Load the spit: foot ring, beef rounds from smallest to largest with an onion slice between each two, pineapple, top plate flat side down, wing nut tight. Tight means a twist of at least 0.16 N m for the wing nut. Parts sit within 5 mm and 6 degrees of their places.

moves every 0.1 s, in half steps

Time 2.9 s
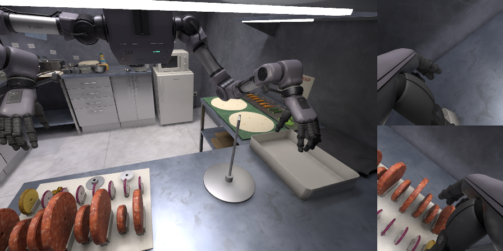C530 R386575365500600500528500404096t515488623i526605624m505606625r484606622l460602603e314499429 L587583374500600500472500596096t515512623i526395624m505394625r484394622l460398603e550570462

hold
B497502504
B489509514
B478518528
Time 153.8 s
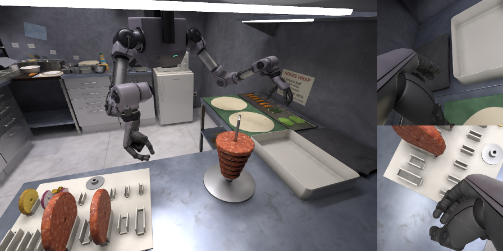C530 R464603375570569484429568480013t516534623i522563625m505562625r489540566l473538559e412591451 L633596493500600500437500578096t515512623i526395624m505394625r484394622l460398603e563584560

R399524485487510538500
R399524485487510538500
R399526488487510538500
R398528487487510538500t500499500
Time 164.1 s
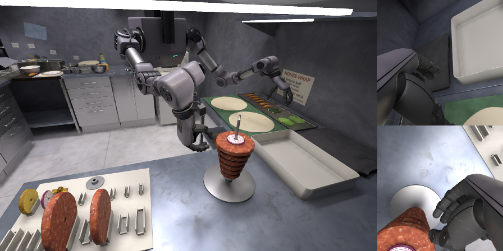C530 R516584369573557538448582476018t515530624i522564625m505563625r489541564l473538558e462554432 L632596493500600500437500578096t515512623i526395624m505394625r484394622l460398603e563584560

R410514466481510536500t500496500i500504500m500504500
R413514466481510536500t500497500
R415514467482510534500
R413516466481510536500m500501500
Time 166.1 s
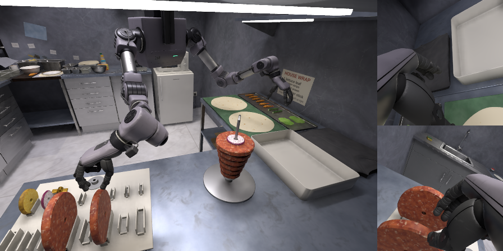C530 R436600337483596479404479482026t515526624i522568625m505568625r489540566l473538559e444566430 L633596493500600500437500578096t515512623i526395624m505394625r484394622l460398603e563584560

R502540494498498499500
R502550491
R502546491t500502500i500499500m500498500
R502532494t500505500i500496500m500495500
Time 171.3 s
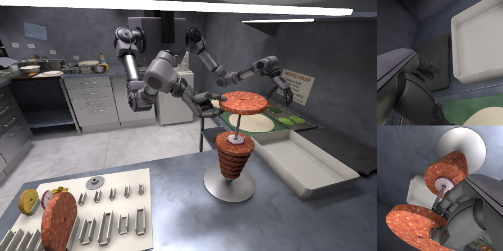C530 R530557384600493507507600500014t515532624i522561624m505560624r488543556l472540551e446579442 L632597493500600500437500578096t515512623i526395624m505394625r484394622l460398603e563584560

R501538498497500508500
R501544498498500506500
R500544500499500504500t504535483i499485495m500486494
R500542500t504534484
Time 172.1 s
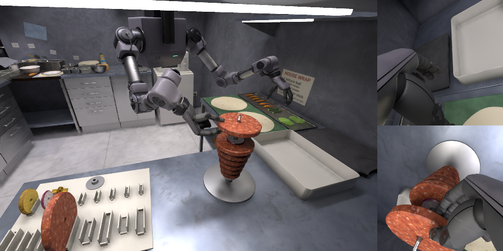C530 R530577383600503507497600498014t514532624i522561625m505561624r488543556l472540551e447583447 L632596493500600500437500578096t515512623i526395624m505394625r484394622l460398603e563584560

R502548501498500516500t503524491i499490497m500490497
R503534500499500512500t501509498i500497499m500497499
R501518498501500506500t500499500i500501500m500500499
Rm500501500
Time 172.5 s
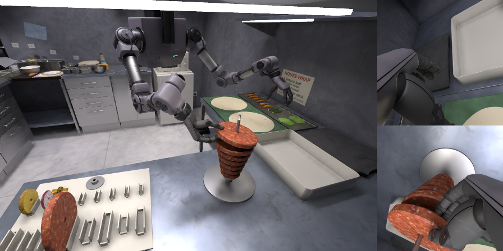C530 R530583383599510507490599498017t514530625i522562625m505562624r488543556l472540551e449584449 L632596493500600500437500578096t515512623i526395624m505394625r484394622l460398603e563584560

R502502501i500501500
Rt500500499m500501500
Rt500498500i500503500m500502500
Rt500494500i501506500m500505500r500499503l500499502
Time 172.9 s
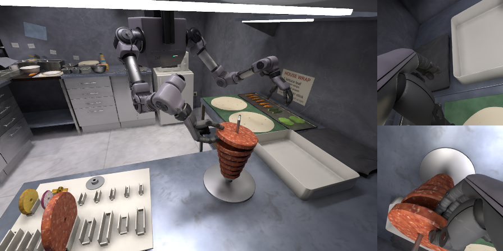C530 R530583384599510507490599498021t514529624i522565625m505564625r488543556l472540551e449584449 L632596493500600500437500578096t515512623i526395624m505394625r484394622l460398603e563584560

R498500499t501495500i501507500m500506500r500499505l500499504
R493504500t501498500i500504500m500506500r500499505l500499504
R486508499i500500501r500499505l500499505
R474512498i500498501m500504501r500499505l500499504
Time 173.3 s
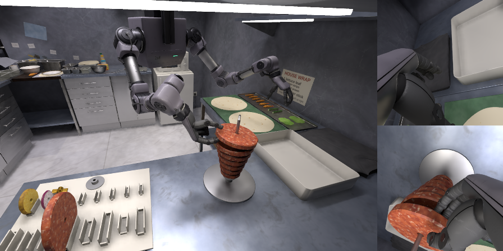C530 R528584383599510507490599498029t515525624i523570626m505570625r489541562l473538556e448584449 L633596493500600500437500578096t515512623i526395624m505394625r484394622l460398603e563584560

R460514498t500501500i500497500m500504501r500499504l500499504
R446498495499500502500
R429488492498502503500t500502500m500499500r500499501
R414492489493502512500m500495500
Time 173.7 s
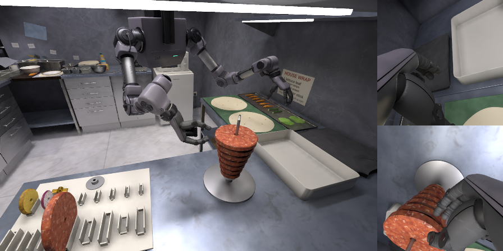C530 R516584382599512506488599496027t515527624i522567625m505571625r489540566l473538559e437587448 L633596493500600500437500578096t515512623i526395624m505394625r484394622l460398603e563584560

R399508488489504524500t500508498i500496499m500496499l500500499
R392520485486506532500t500501500i500499500m500499500l500500501
R395524485485506534500t500501500i500498500m500497500
R395526485484506535500t500502500m500498500l500500501
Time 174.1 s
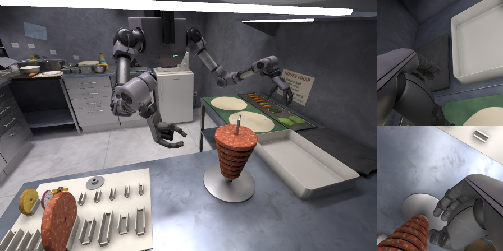C530 R493589379594535500466593488021t515530624i522565625m505567625r489540566l473538560e422588446 L632596493500600500437500578096t515512623i526395624m505394625r484394622l460398603e563584560

R395526485484506535500t501515495i499493498m500492497r500501498l500500498
R393526483486506537500t500500501i500499500m500498500r500500501l500500499
R393526483486508537500t500504499i500498499m500497499r500501500
R397526484487508535500t501513495i499493498m500493497r500500498l500500498
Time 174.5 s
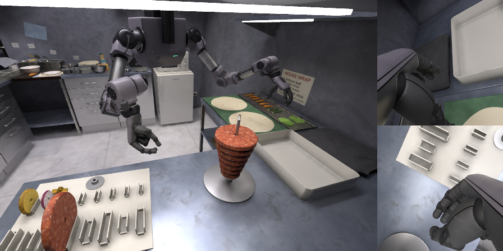C530 R470595375582557490442579481011t515536623i522562624m505562624r489540566l473538559e409587447 L633596493500600500437500578096t515512623i526395624m505394625r484394622l460398603e563584560

R396528486487508538500t500498501i500502501m500501501r500500501l500500501
R396526486487510538500t500491503i500503502m500503502r500499501
R397526484488510536500
R395528485488510536500
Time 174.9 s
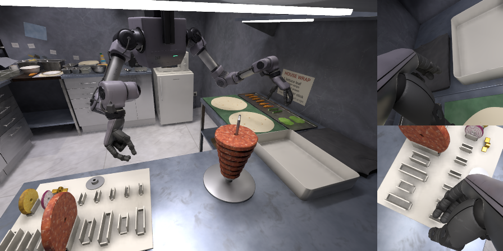C530 R448601372563575480422559479017t515532624i522563625m505563625r489540566l473538560e397586449 L633596493500600500437500578096t515512623i526395624m505394625r484394622l460398603e563584560

R399528485488510536500
R401530487488508536500
R396530486488508536500
R395530485488510536500
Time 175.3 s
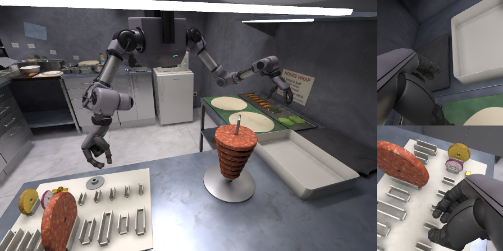C530 R425608368541586470409536480018t515531625i522563626m505564625r489540566l473538560e386584453 L632596493500600500437500578096t515512623i526395624m505394625r484394622l460398603e563584560

R397530484490508537500
R399530485491508536500
R397532484491508536500
R396532483491506536500
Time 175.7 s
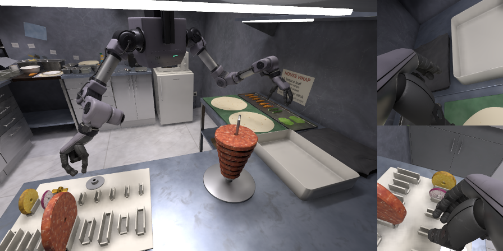C530 R403614365515591463402510484018t515531625i522563626m505564625r489540566l473538560e379582456 L632597493500600500437500578096t515512623i526395624m505394625r484394622l460398603e563584560

R399532485491504536500
R399530485490504534500
R403530486492504531500
R418526487494504528500
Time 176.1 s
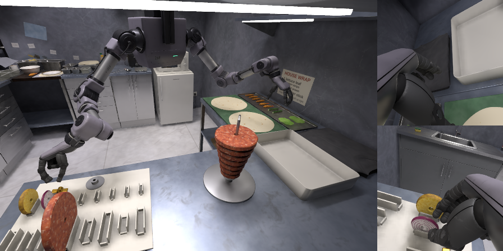C530 R381620361493590458402486486018t515531625i522563626m505564625r489540566l473538560e374581459 L632596493500600500437500578096t515512623i526395624m505394625r484394622l460398603e563584560

R442520492495502521500
R471512496
R490506500
R498500499
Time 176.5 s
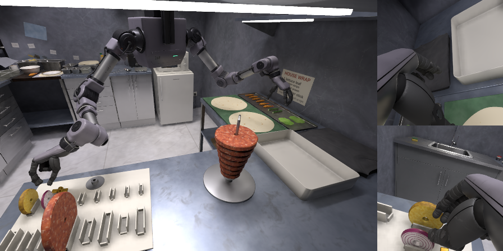C530 R375622360486589456403479487018t515531625i522563626m505564625r489540566l473538560e373581460 L632596493500600500437500578096t515512623i526395624m505394625r484394622l460398603e563584560

hold
R501504498
R503518492
R505534484
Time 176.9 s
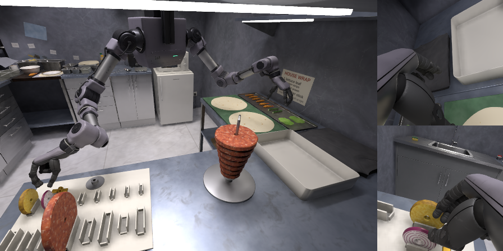C530 R375625359487589456403479487018t515531625i522563626m505564625r489540566l473538560e375582460 L632597493500600500437500578096t515512623i526395624m505394625r484394622l460398603e563584560

R507544480499500502500
R506544482t500503500i500498500m500499500
R504532488t500507500i499494500m500495500
R502514494500500500500
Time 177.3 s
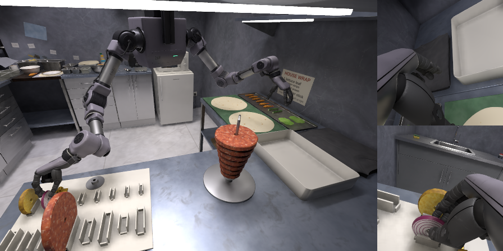C530 R376632356486589456403478487011t515535625i522560626m505561625r489540566l473538560e383587459 L633596493500600500437500578096t515512623i526395624m505394625r484394622l460398603e563584560

Rt500506500i499494500m500495500
Rt500506500i499494500m500495500
R500500500t500500499i500499499m500495500
Rt500504498i500496498m500499499
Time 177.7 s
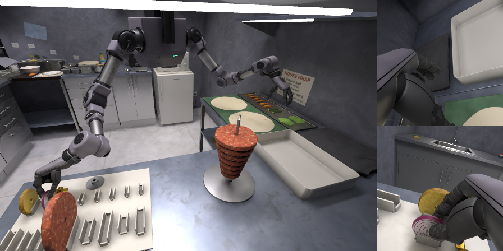C530 R376633356486589456403478487005t515536625i521557626m505556626r489540566l473538560e384587459 L632596493500600500437500578096t515512623i526395624m505394625r484394622l460398603e563584560

Rt501511496i500494498m500498498r500501498l500500498
R500498500t501517495i499492498m500496498r500500497
R500494500t502517494i499492497m500494497r500500497l500500497
R500484500t502515495i499491497r500500497
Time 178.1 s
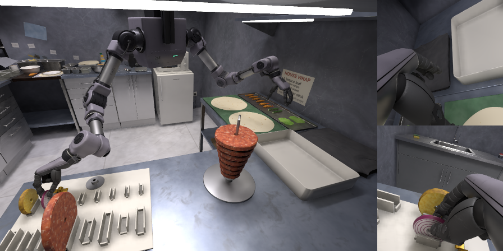C530 R376632356486589456403478487003t515539624i521556626m505557625r489540563l473538557e384587459 L633596493500600500437500578096t515512623i526395624m505394625r484394622l460398603e563584560

R499468502r500500497l500500498
R496436505r500500497l500500498
R496412512i499491496r500500497l500500498
R505398516500500497500
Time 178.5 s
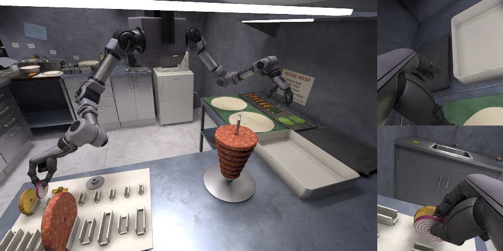C530 R376618358486588455403478487003t515539624i521556626m505557625r489540559l473538555e376581458 L633596493500600500437500578096t515512623i526395624m505394625r484394622l460398603e563584560

R520406517500500493500r500501497l500501498
R549426518502500484500
R574446517501498476500
R594458517500498470500i499491497r500501499l500501498
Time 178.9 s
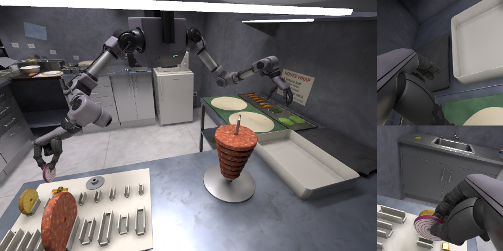C530 R388603361498589455401491486003t515539624i521556625m505557625r488541557l473539553e368572455 L633596493500600500437500578096t515512623i526395624m505394625r484394622l460398603e563584560

R603464516501498468500
R608466515500498466500
R607468517500496466500
R604468517500494466500
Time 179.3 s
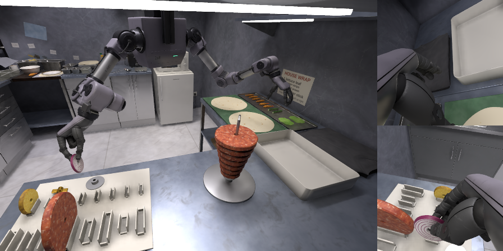C530 R411596365520587455402514484003t515539624i521556626m505557625r488542556l472539551e377578452 L633596493500600500437500578096t515512623i526395624m505394625r484394622l460398603e563584560

R605468515502492464500
R607468514502490464500
R604470514503488465500
R605470515504486464500
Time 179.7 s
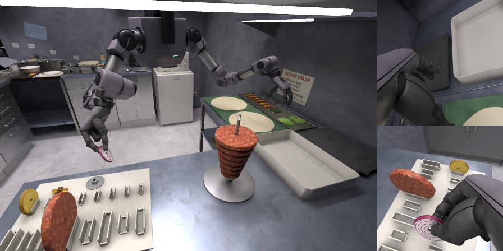C530 R433589368545579459410539478003t515539624i521556626m505557625r488542556l472539551e389583449 L633596493500600500437500578096t515512623i526395624m505394625r484394622l460398603e563584560

R607468514506486462500
R607468514507486463500
R604470514508486466500
R607470514509486464500
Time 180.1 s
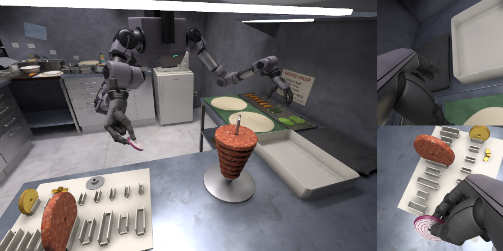C530 R456582372567567468426561472003t515539624i521556626m505557625r488542556l472539551e403586447 L633596493500600500437500578096t515512623i526395624m505394625r484394622l460398603e563584560

R604472514510488466500
R605470513515488466500
R605472513515486469500
R605470513515486469500
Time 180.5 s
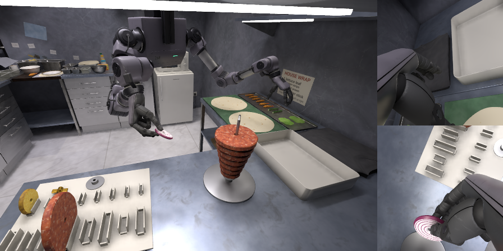C530 R480576375584551481445579473003t515539624i521556626m505557625r488542556l472539551e419586444 L632596493500600500437500578096t515512623i526395624m505394625r484394622l460398603e563584560

R607470514517488470500
R605470513517490473500
R607470514519490474500
R608472515521490475500
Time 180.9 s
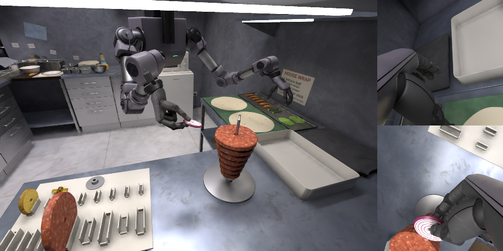C530 R502569378593535493464591481003t515539624i521556626m505557625r488542556l472539551e437583443 L633596493500600500437500578096t515512623i526395624m505394625r484394622l460398603e563584560

R607472514519490477500
R609470513519490477500
R607472514520492480500t503515495r500501499l500501499
R603476516519492481500
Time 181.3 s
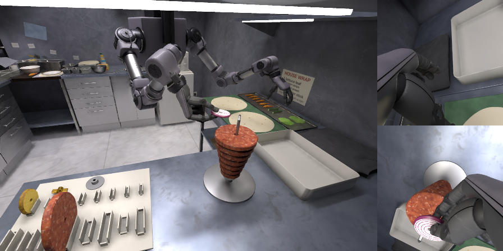C530 R526562382598521504480598493003t515538625i521556626m505557625r488543556l472540551e452576442 L633596493500600500437500578096t515512623i526395624m505394625r484394622l460398603e563584560

R595484516516494485500
R573496512
R552506511502500497500
R525508506
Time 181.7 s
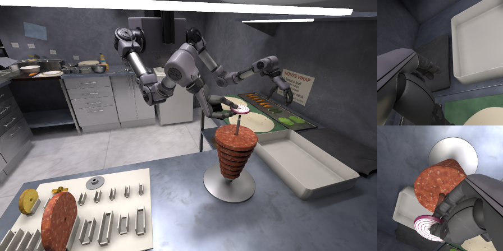C530 R540561384599515508485599499003t515539625i521556626m505557625r488543555l472540550e463571444 L633596493500600500437500578096t515512623i526395624m505394625r484394622l460398603e563584560

hold
R498500499500500500500
hold
hold
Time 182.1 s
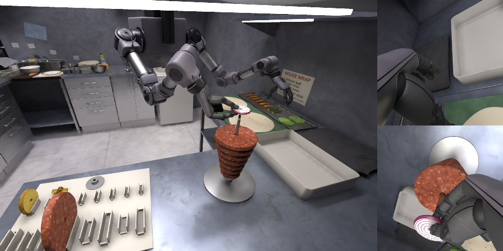C530 R540561384599515507485599499003t515539625i521556626m505557625r488543555l472540550e463571445 L632596493500600500437500578096t515512623i526395624m505394625r484394622l460398603e563584560

R500514500498500496500
R500528500498500493500
R500538500
R500538497498498499500
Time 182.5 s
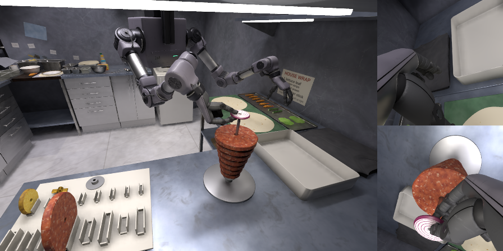C530 R540567384599512507488599498003t515539625i521556626m505557625r488543555l472540550e461574446 L632597493500600500437500578096t515512623i526395624m505394625r484394622l460398603e563584560

R501532496498490503500
R502528494496482509500
R503518490495476514500
R503514490495472516500
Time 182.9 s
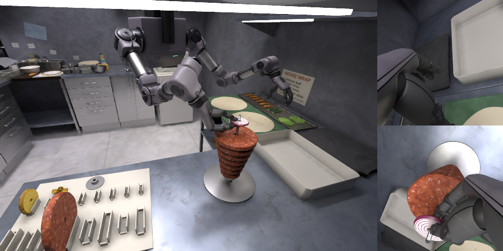C530 R540573383596519521482598492003t515539625i521556626m505557625r488543555l472540550e462571444 L633596493500600500437500578096t515512623i526395624m505394625r484394622l460398603e563584560

R504510491494470518500
R507510490494468518500
R507510490494468518500
R504510491494472518500t502511496i499493498m500496499
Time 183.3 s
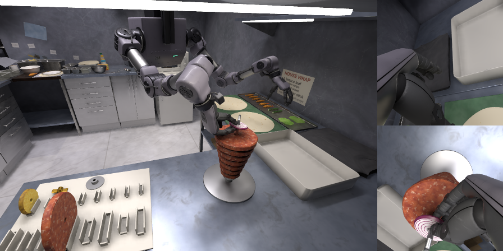C530 R541575382586532541473595483003t515538625i521556626m505556625r488543555l472540550e467558438 L633596493500600500437500578096t515512623i526395624m505394625r484394622l460398603e563584560

R504508495495480514500t501504499i500498499m500499500
R501506498497490508500t500499500i500501500m500501500
R500504500
Rt500499500i500501500
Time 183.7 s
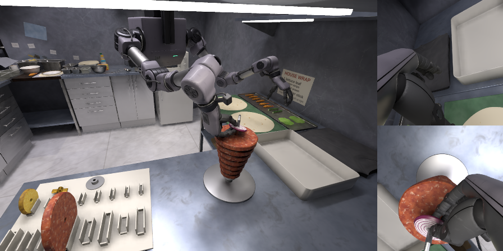C530 R541577382581537546469593480006t515537625i521558626m505558625r488543555l472540550e470551436 L632597493500600500437500578096t515512623i526395624m505394625r484394622l460398603e563584560

R503500500500500500500m500501500
Rt500497500i500503500m500503500
Rt500495500i500505500m500505500
Rt500494500i500504500m500503500
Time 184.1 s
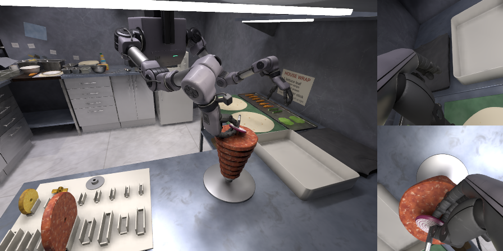C530 R541577382581537546469593480011t516535624i522562626m505562625r488543555l472540550e470551436 L632596493500600500437500578096t515512623i526395624m505394625r484394622l460398603e563584560

Rt500494500i500502500
Rm500501500
R497500500t500495501i500499500
R491500496
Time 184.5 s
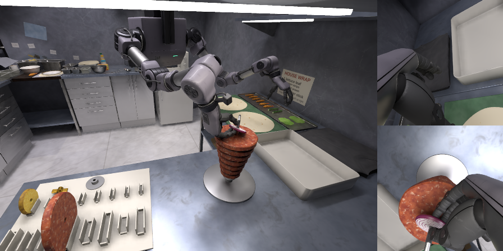C530 R541577381581537546469593480016t516532624i522562626m505562625r488543555l472540550e470551436 L633596493500600500437500578096t515512623i526395624m505394625r484394622l460398603e563584560

R481502489
R469506482t499500500
R453500473i500501500m500502500r500498505l500498504
R437486464499500502500t500502499i500500499r500497506l501497505
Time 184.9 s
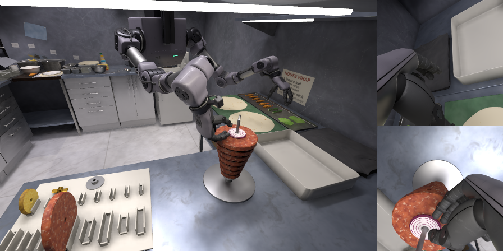C530 R533577377581537546469593480018t515530625i522562626m505563625r488541558l473539552e466552434 L633596493500600500437500578096t515512623i526395624m505394625r484394622l460398603e563584560

R423480453494502508500t500499499i500502499m500504500r500497507l501498506
R414492449488506516500t500499500i500502500m500502501r500499506l500499505
R409506448485508521500t500496500i500504500m500503500
R408512450482510524500m500501500r500501503l500500502
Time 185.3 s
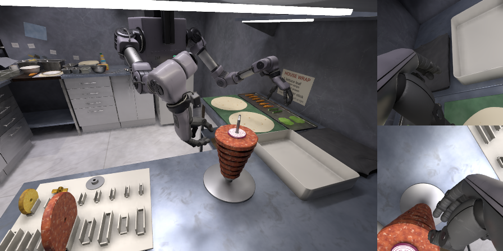C530 R515576366578550539458587474022t515528624i522565625m505567625r489540565l473537558e459552429 L633596493500600500437500578096t515512623i526395624m505394625r484394622l460398603e563584560

R406512448483510527500t500497500i500503500m500501500l500500501
R410512451483510527500r500500501l500500501
R413512456483512530500i500502500m500501500
R416512463485512531500t500499500
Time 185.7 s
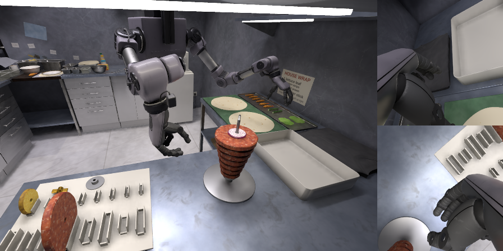C530 R495579356568569526439572468026t515526624i522568625m505567625r489540566l473537559e454553427 L632596493500600500437500578096t515512623i526395624m505394625r484394622l460398603e563584560

R416514466483512533500
R416516466485514534500
R417516471485514534500
R413516473485514534500
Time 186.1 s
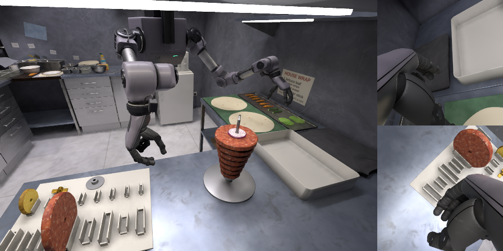C530 R477583349551585512421552468027t515526624i522568625m505568625r489540566l473537559e450555426 L633596493500600500437500578096t515512623i526395624m505394625r484394622l460398603e563584560

R409518478488514533500
R407520481489514532500
R403522483490514530500
R398524487490514530500
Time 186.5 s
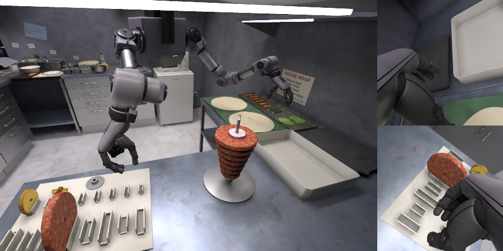C530 R456588344532595501409531473027t515526624i522568625m505568625r489540566l473537559e445559426 L633596493500600500437500578096t515512623i526395624m505394625r484394622l460398603e563584560

R395522485489512532500
R397522481489510532500
R402522478489508532500
R397522474486508532500
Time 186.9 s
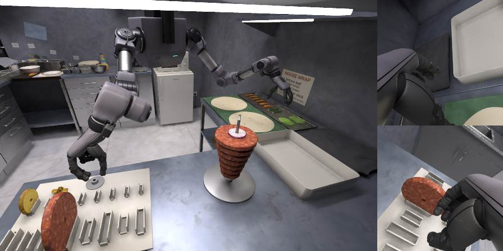C530 R433592340509599492403507478027t515526624i522568625m505568625r489540566l473537559e436564427 L633596493500600500437500578096t515512623i526395624m505394625r484394622l460398603e563584560

R403520470485506531500
R402520468483502533500
R415518470484500528500
R435516477488500523500
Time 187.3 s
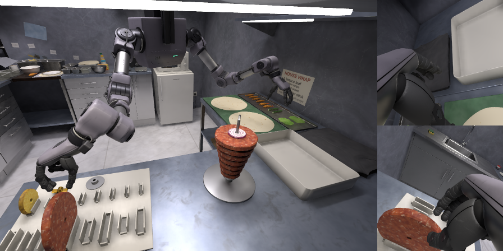C530 R413596333488598481403485481027t515526624i522568625m505568625r489540566l473537559e429566427 L632596493500600500437500578096t515512623i526395624m505394625r484394622l460398603e563584560

R459510485492502514500
R482506494495500506500
hold
hold
